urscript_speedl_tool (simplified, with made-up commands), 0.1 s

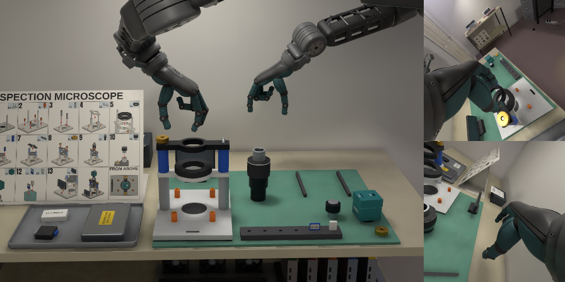R 149 503 1610, 0 100 0, -97 0 25, 54, tips 15 -1 124, 15 94 125, 6 43 74, -10 41 66. L -73 451 1327, -1 100 -1, -100 -1 9, 47, tips 15 -15 124, 24 -78 125, 6 -78 125, -10 -40 66. Base. Camera 701, 0 35 94, 100 1 0

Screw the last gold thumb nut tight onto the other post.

right: speedl(in_tool([0.000, 0.000, 0.000, 0.00, 0.00, 0.00]), a=5)
right: rq_move(110)
right: set_thumb([0.000, 0.000, 0.000])
right: set_index([0.000, 0.000, 0.000])
right: set_middle([0.000, 0.000, 0.000])
right: set_ring([0.000, 0.000, 0.000])
left: speedl(in_tool([0.072, -0.219, 0.048, 0.00, 0.00, 0.00]), a=5)
left: rq_move(130)
left: set_thumb([0.000, 0.000, 0.000])
left: set_index([0.000, 0.000, 0.000])
left: set_middle([0.000, 0.000, 0.000])
left: set_ring([0.000, 0.000, 0.000])
set_base([0.000, 0.000, 0.00])
